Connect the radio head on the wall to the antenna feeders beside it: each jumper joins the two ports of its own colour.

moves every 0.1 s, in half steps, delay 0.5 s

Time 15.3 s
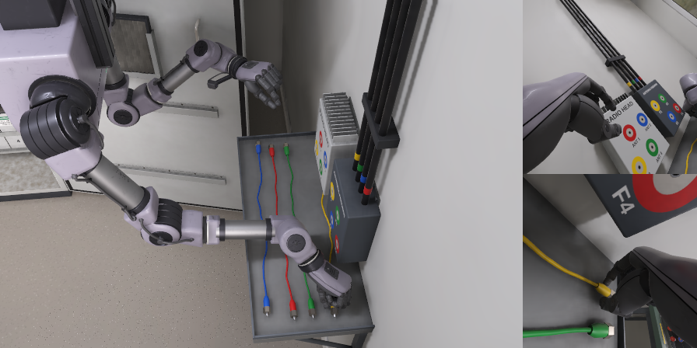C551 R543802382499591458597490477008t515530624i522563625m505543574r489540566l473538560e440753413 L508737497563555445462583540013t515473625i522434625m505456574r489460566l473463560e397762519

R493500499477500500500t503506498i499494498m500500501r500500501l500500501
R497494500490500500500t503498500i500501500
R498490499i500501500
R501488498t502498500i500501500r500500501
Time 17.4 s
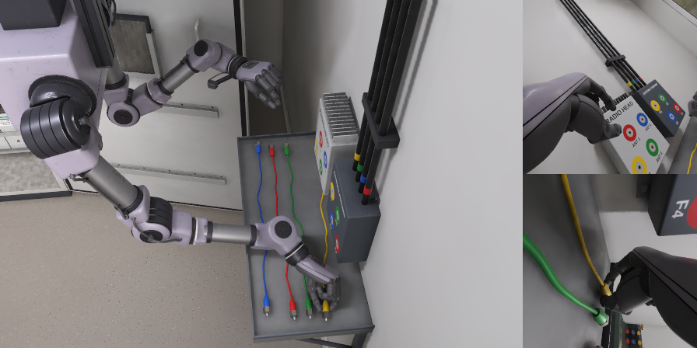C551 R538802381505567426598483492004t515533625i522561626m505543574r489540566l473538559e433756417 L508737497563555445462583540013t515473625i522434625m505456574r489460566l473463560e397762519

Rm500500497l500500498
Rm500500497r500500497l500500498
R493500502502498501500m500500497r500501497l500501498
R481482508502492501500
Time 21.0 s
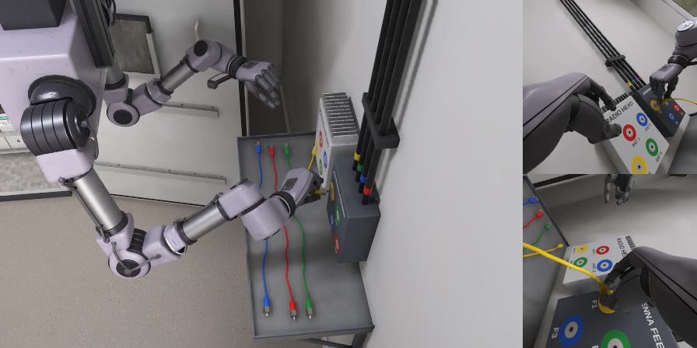C551 R532752435570567526504460592003t516533625i521559625m505545562r488543556l472540551e424756394 L508737497563555446462583540013t515473625i522434625m505456574r489460566l473463560e397762519

Rt501516494i499485494
Rt502519493i499483493
Rt502521492i499481492
R507498501t503526490i498476489
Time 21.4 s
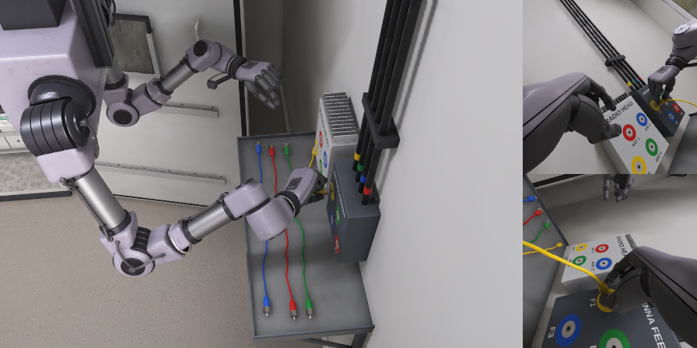C551 R534752435570567526504460592003t516533624i521559625m505545562r488543556l472540551e427755394 L508737497563555445462583540013t515473625i522434625m505456574r489460566l473463560e397762519

R513498500t503527489i498475488
R518496499
R523496500
R526494503
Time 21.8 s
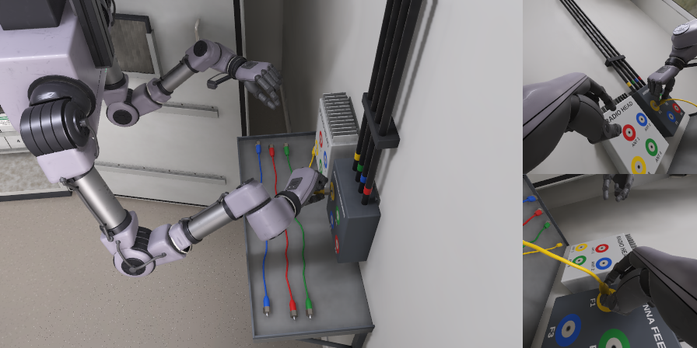C551 R535752435569567526504460592003t516534624i521558625m505545562r488543556l472540551e427755394 L508737497563555445462583540013t515473625i522434625m505456574r489460566l473463560e397762519

R530494504i498474487
R530494501
R522496502
hold
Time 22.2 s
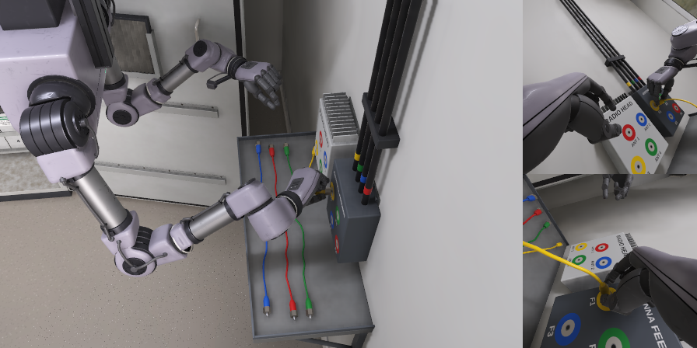C551 R535752435569568526504460592002t515534624i521558625m505545562r488543556l472540551e428755395 L507737497563555445462583540013t515473625i522434625m505456574r489460566l473463560e397762519

hold
R507498501
R496500499501500498500t503526490i498476489
R494502501500500500500
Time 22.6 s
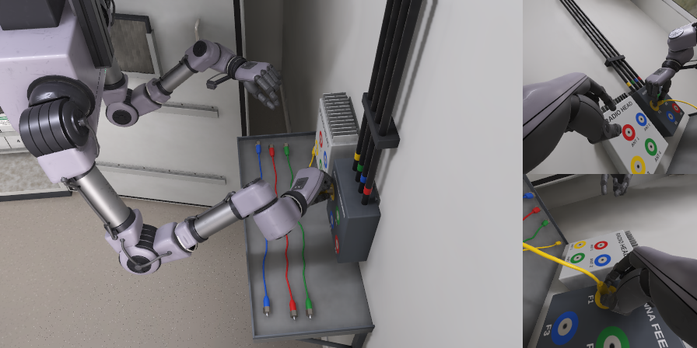C551 R538752435568568526504460592002t515534624i521557625m505545562r488543556l472540551e431754395 L507737497563555445462583540013t515473625i522434625m505456574r489460566l473463560e397762519

Rt504525490i498477489
hold
Rt505524491
Rt504518494i499483492
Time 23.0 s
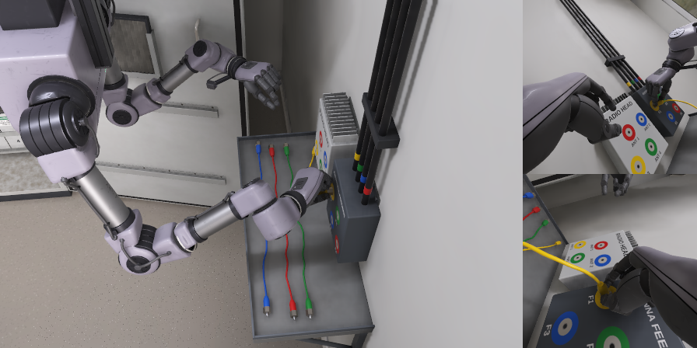C551 R537752435569567526504460592002t514534624i521557625m505545562r488543556l472540551e431755395 L508737497563555445462583540013t515473625i522434625m505456574r489460566l473463560e397762519

Rt501506498i499494498
R500500500t500499500i500501500
hold
Ri500501500
Rt501500500
Rt500498500i500502500
Rt501494500i501507500m500499503r500499503l500499502
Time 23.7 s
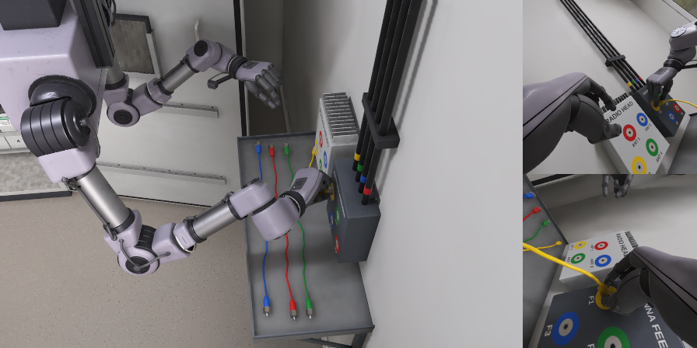C551 R537752435569568526504460592003t513533624i521558625m505545562r488543556l472540551e429755395 L508737497563555445462583540013t515473625i522434625m505456574r489460566l473463560e397762519

Rt502494500m500499506r500499505l500499504
Rt502497500i501504500m500500507r500499506l500499504
R498498499m500500506r500499506l500499505
R489482489500506500500m500500506r500499505l500499504
R478468473499516502500r500499504l500499504
R476474446495534503500
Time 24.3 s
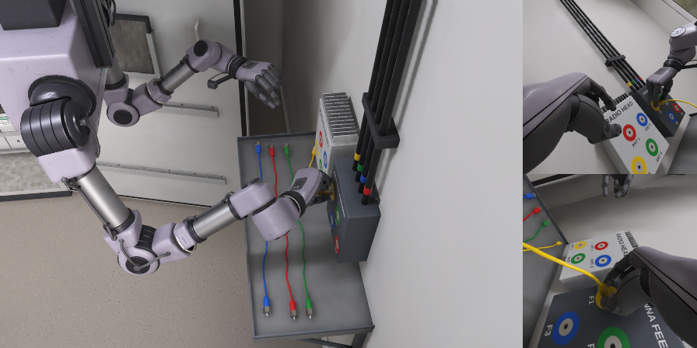C551 R537752435569568526504461592008t513530624i522562626m505544563r488542556l472540551e430755395 L508737497563555445462583540013t515473625i522434625m505456574r489460566l473463560e397762519

R479492423493550505500m500500501
R481514421493558505500
R477530429492562507500t500499500i500501500
R474540439492564507500
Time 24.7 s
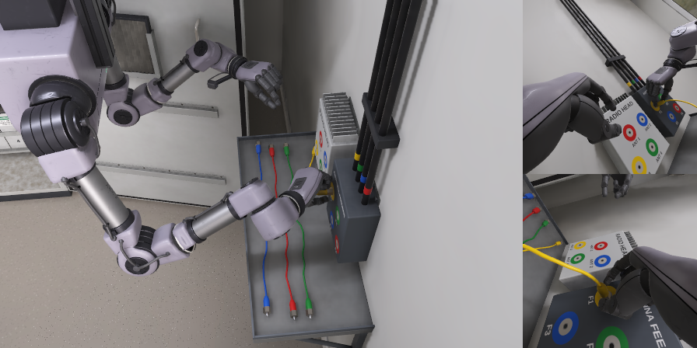C551 R536751434569568525505460592013t515526624i522566626m505544571r489541564l473538557e429755394 L508737497563555445462583540013t515473625i522434625m505456574r489460566l473463560e397762519

R473546443492564507500
R473546451491564505500
R472548452489564507500
R469550458489564507500
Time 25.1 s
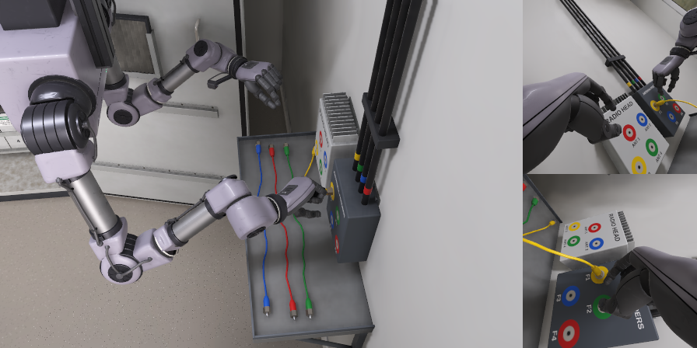C551 R532749419571571500535465587013t515527624i522566626m505544574r489540566l473538559e419757391 L508737497563555445462583540013t515473625i522434625m505456574r489460566l473463560e397762519

R468550460489564507500
R466552463489564507500
R463554466488562506500
R460558466488562506500
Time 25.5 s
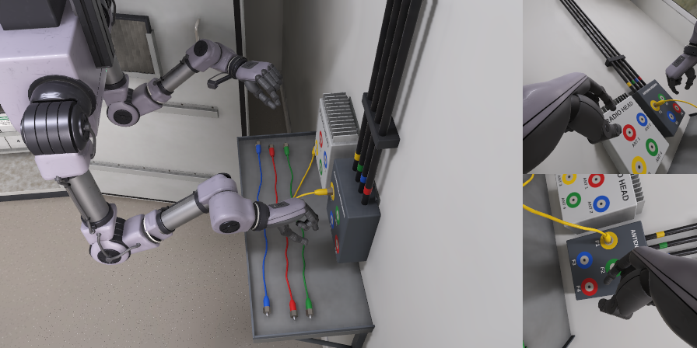C551 R526758405560573467571471564014t515526624i522567626m505544574r489540566l473538559e408762408 L508737497563555445462583540013t515473625i522434625m505456574r489460566l473463560e397762519

R456562465488562506500
R452568467488562506500
R449572470491558505500
R460566476495542503500
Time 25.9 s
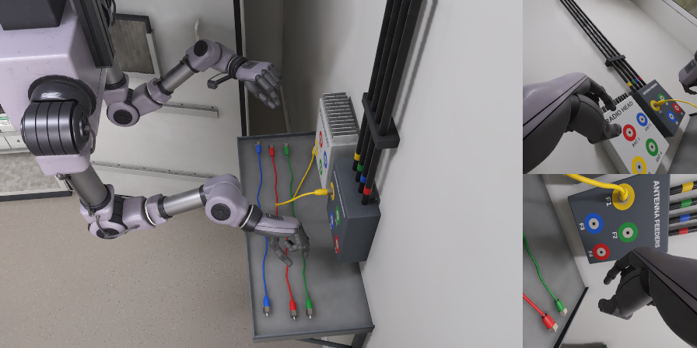C551 R518768395534573440594478526014t515526624i522567626m505544574r489540566l473538559e404762424 L508737497563555446462583540013t515473625i522434625m505456574r489460566l473463560e397762519

R475554480496524502500
R489530489499510502500
hold
hold
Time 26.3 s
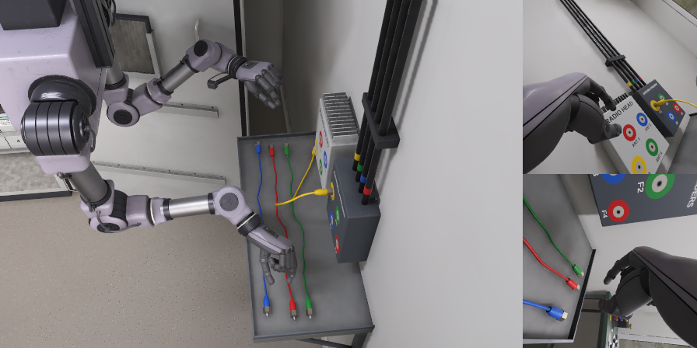C551 R508781387501568427597482485014t515526624i522567626m505544574r489540566l473538559e404762427 L508737497563555446462583540013t515473625i522434625m505456574r489460566l473463560e397762519

hold
R502516501502502501500
R503534502503504500500
R502540501503504500500
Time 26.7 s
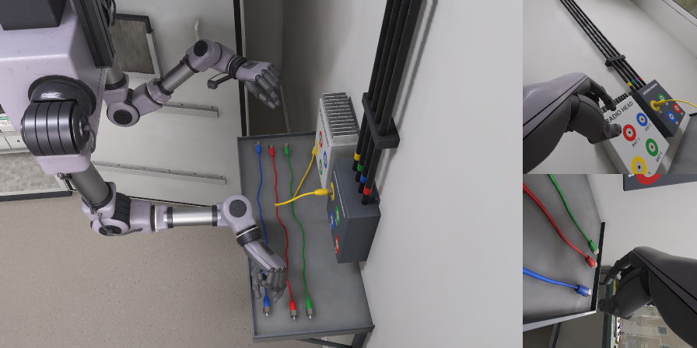C551 R501792383484565426592482465014t515526624i522567626m505544574r489540566l473538559e405762425 L508737497563555445462583540013t515473625i522434625m505456574r489460566l473463560e397762519

R500536500t500501500i500498500
R500530500t500505500i499495500
R500524500
R500514500t500504500i499495500
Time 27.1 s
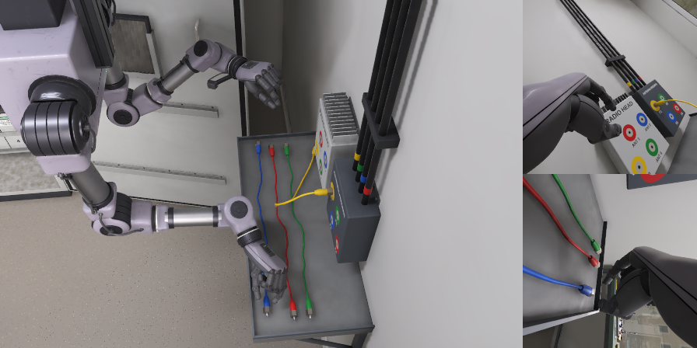C551 R501794384483566427592483464014t515526624i522567626m505544574r489540566l473538559e406762425 L508737497563555445462583540013t515473625i522434625m505456574r489460566l473463560e397762519

Rt501504500i500495500
Ri500495500
Rt501504500i500494500
Rt501504499i500494498
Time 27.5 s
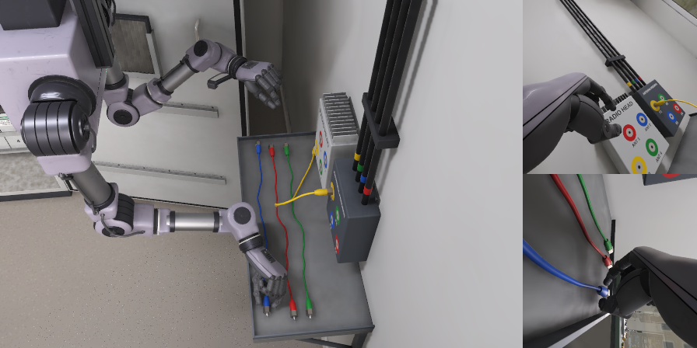C551 R501801384482567428591484463010t515528624i522564626m505544574r489540566l473538559e407762424 L508737497563555446462583540013t515473625i522434625m505456574r489460566l473463560e397762519

Rt502513496i499486494m500500498r500500498l500500498
Rt502521492i498478489m500500497r500500497
Rt502522491i498476488m500500497l500500497
Rt503522492i498476489m500500497r500500497
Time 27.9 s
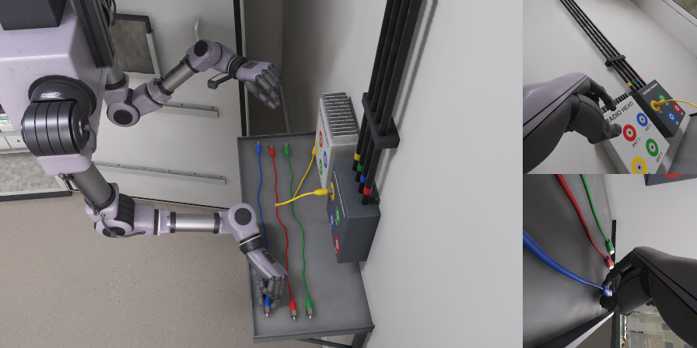C551 R502802384483567427591483463005t515531624i522561626m505544574r489540566l473538559e408762424 L508737497563555445462583540013t515473625i522434625m505456574r489460566l473463560e397762519

Rt505521492m500500497r500500497l500500498
Rm500500497l500500498
R496502502502498501500m500500497r500500497l500500498
R498484509503490500500
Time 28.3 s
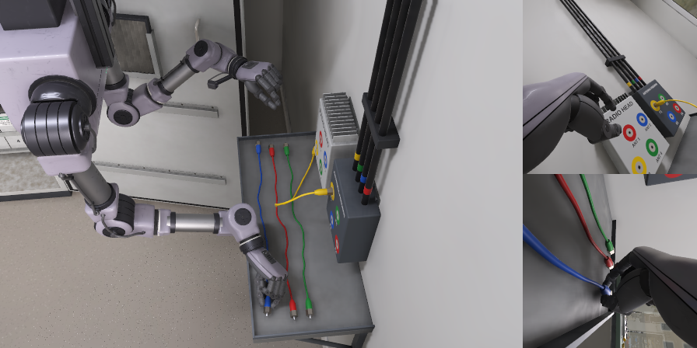C551 R502802384483567427591483463002t514534624i522559626m505544572r489540564l473538558e408762424 L508737497563555445462583540013t515473625i522434625m505456574r489460566l473463560e397762519

R502462517503478500500m500500497r500501497l500501498
R511448524504464498500t505514496i498482493m500500497l500501498
R521444529508452496500t505508498i499488496m500500497r500501498l500501498
R525450533508446496500t505511497i499486495m500501498r500501498l500501498
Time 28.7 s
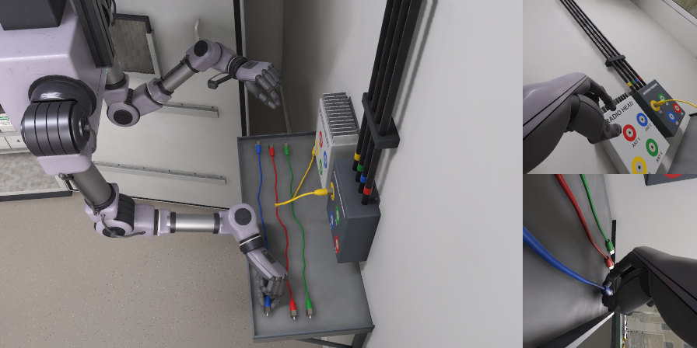C551 R502802384483567427591483463001t512535623i521559625m505544568r489540560l473538555e407762424 L508737497563555445462583540013t515473625i522434625m505456574r489460566l473463560e397762519

R528456532507442495500t504514495i499484493r500501499
R528466532508444493500t503517494i498482492r500501499l500501499
R528470532508442493500t503519493i498480491r500501500
R527474534508442496500t504522492i498478490
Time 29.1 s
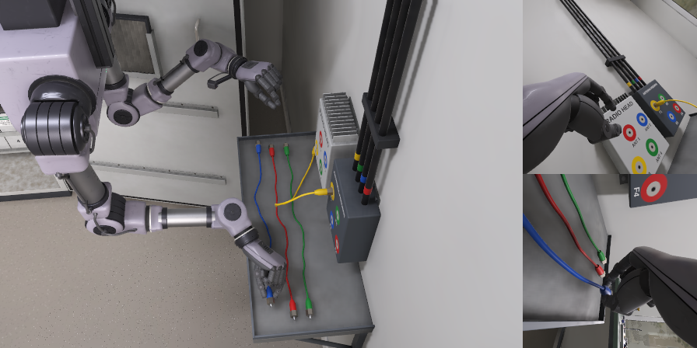C551 R504794388498569428597483481002t513534624i521559626m505544564r488541557l473539553e402762425 L508737497563555445462583540013t515473625i522434625m505456574r489460566l473463560e397762519

R527476534507444495500t504523491i498477489
R526476535508442493500
R524480537508442493500
R524480537508442493500
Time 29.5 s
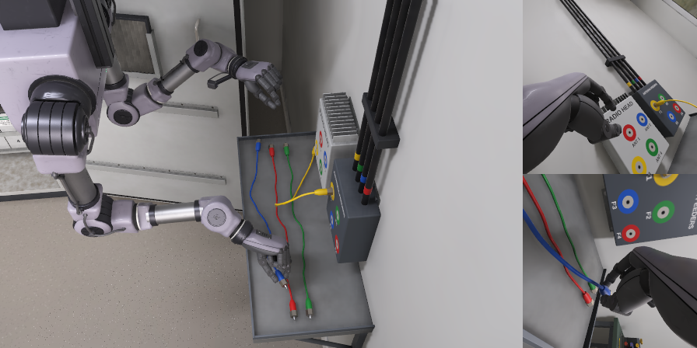C551 R511785395529573438596479520003t514533624i521558625m505545563r488542556l472540551e395762424 L508737497563555445462583540013t515473625i522434625m505456574r489460566l473463560e397762519

R526482538508442493500
R526480541508442493500
R528482542509444495500
R530482549509442495500
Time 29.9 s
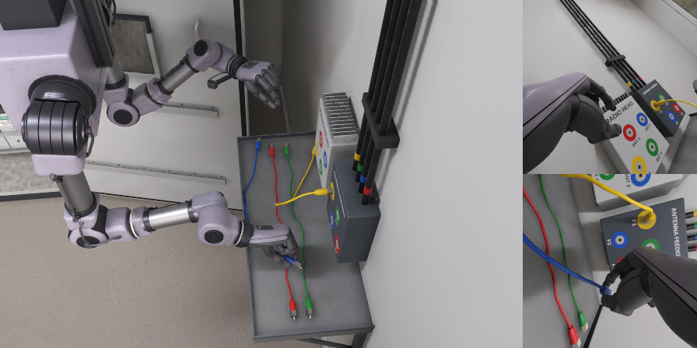C551 R517780403554573459578474556002t513534623i521558625m505545563r488543556l472540551e394762416 L508737497563555445462583540013t515473625i522434625m505456574r489460566l473463560e397762519

R533484552508444493500t506522492
R536486541507458495500
R535492530504474498500
R523496516502486501500
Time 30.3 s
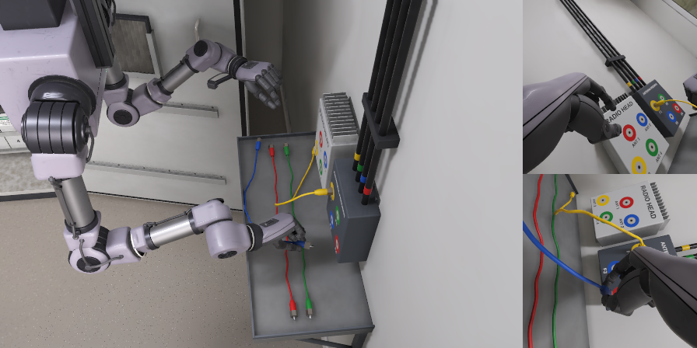C551 R523776413570571488548467581002t513534623i521558625m505545563r488543556l472540551e399760399 L508737497563555445462583540013t515473625i522434625m505456574r489460566l473463560e397762519

R509500505t506519493i498480491
Rt506512497i499487495m500501499
Rt505509498i499489496
hold
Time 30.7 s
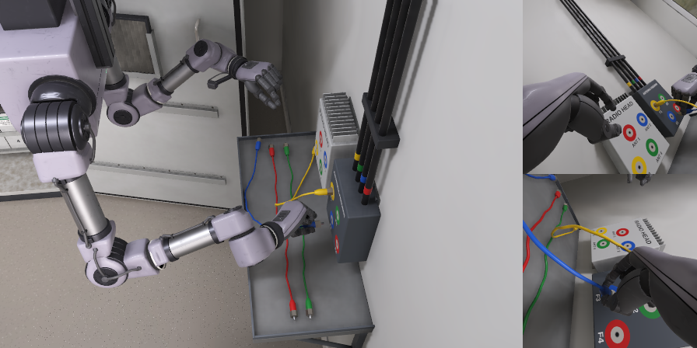C551 R530772424573567515516461591002t513534624i521558625m505545563r488543556l472540551e412757389 L508737497563555446462583540013t515473625i522434625m505456574r489460566l473463560e397762519

Rt502511497
Ri499490496
hold
hold
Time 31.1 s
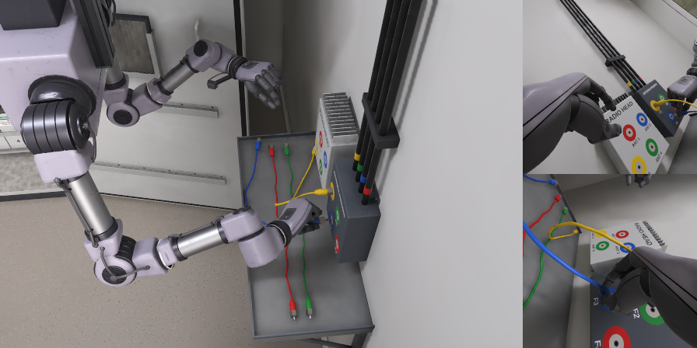C551 R532772425571567519513461591004t515533624i521558625m505545562r488543556l472540551e417756389 L508737497563555445462583540013t515473625i522434625m505456574r489460566l473463560e397762519

hold
hold
hold
R504498501502498501500t500511497
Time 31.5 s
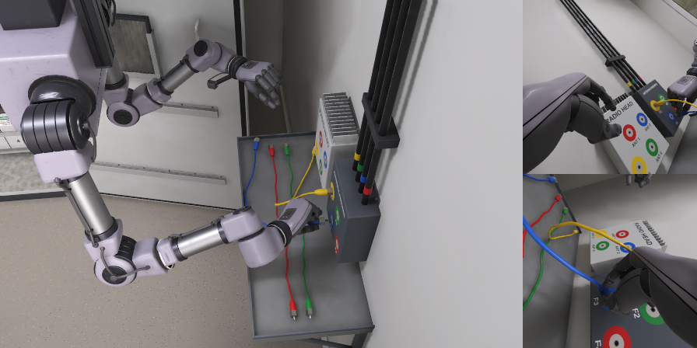C551 R532772425571568518513461591004t516532624i521558625m505546562r488543556l472540551e417756389 L508737497563555445462583540013t515473625i522434625m505456574r489460566l473463560e397762519

R510496500500498503500
R513496500
R514498501
R514498501
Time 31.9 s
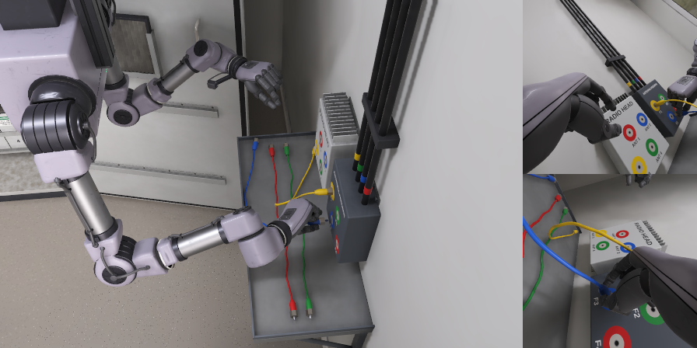C551 R532772425571568518513461591004t516532624i521558625m505546562r488543556l472540551e417756389 L508737497563555445462583540013t515473625i522434625m505456574r489460566l473463560e397762519

R513498500
R510498500t503512496i499489496
Rt503515495i499487495m500499501
Rt503517494i499485494
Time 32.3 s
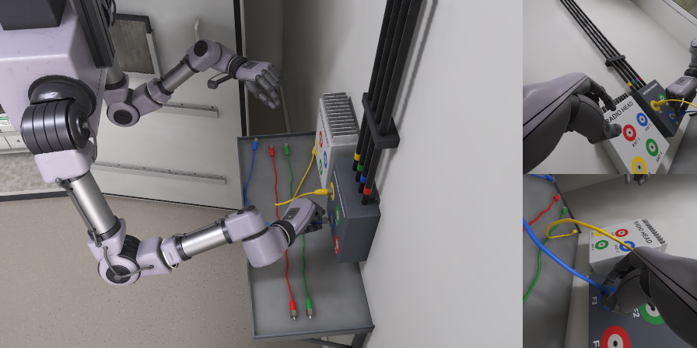C551 R534771426570568519513461591004t514532624i521558625m505546562r488543556l472540551e419756390 L508737497563555446462583540013t515473625i522434625m505456574r489460566l473463560e397762519

Rt503519493i499482493
R507496501t503524491i498477490
R512496501t504527489i498475487
R517494501i498475487
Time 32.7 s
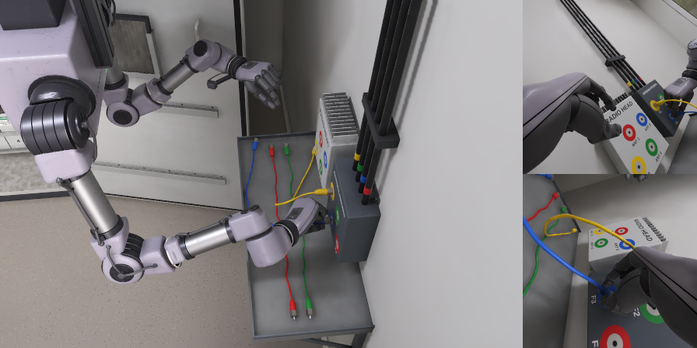C551 R536771426570569519513461591004t515532624i521558625m505546562r488543556l472540551e421756391 L508737497563555445462583540013t515473625i522434625m505456574r489460566l473463560e397762519

R522494502
R524492501
R526492503
R526492503
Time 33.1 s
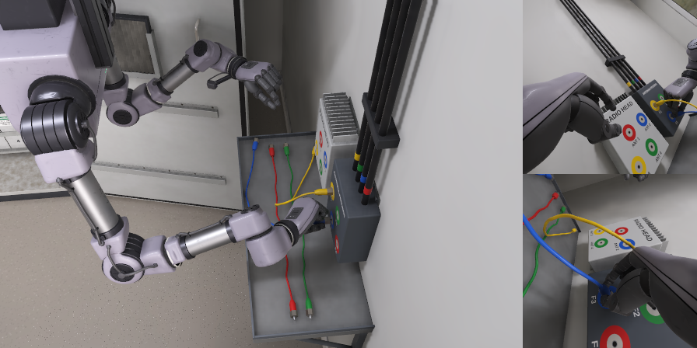C551 R536771426570569519513461591002t514533624i521557625m505545563r488543556l472540551e422756391 L508737497563555445462583540013t515473625i522434625m505456574r489460566l473463560e397762519

R526492500
hold
hold
R508496499500500497500t504526489
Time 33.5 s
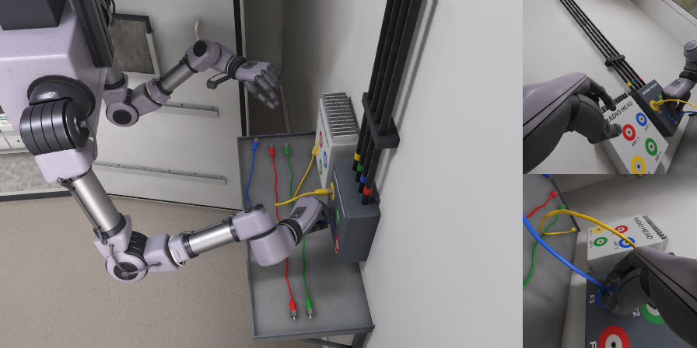C551 R538771426569569520513461591002t514533624i521556625m505545563r488543556l472540551e424756392 L507737497563555446462583540013t515473625i522434625m505456574r489460566l473463560e397762519

R496500499
R494502501t504525490i498478489
R497502500500500500500
Rt506524491
hold
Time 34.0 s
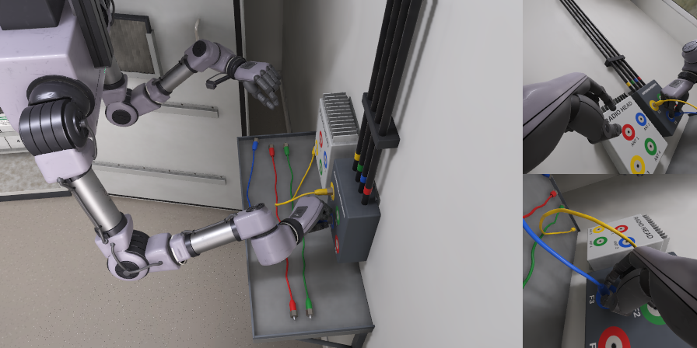C551 R538771426569570520513461591002t514533624i521556625m505545563r488543556l472540551e425755392 L507737497563555445462583540013t515473625i522434625m505456574r489460566l473463560e397762519

hold
hold
R497500500t506520493i498482492
R496500499t506513496i499488495m500501499
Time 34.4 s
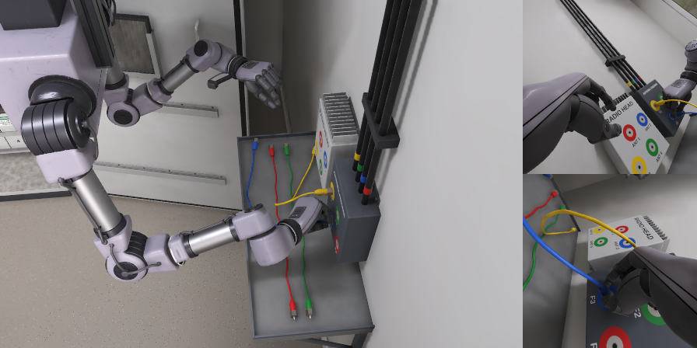C551 R538772426570569519513461591002t512533624i521556625m505545563r488543556l472540551e423756392 L508737497563555445462583540013t515473625i522434625m505456574r489460566l473463560e397762519

Rt506511497i499490496
Rt506514496i499487495
Rt505516495i498484493
Rt505519494i498482492
R497502500t503510497i499491496
Rt500499500i500501500
hold
R500500500t501499500
R500500500t501499500i500501500
Rt501499500
Rt500495500i500505500m500500501
Rt501495500i500506500m500499505r500498505l500499504
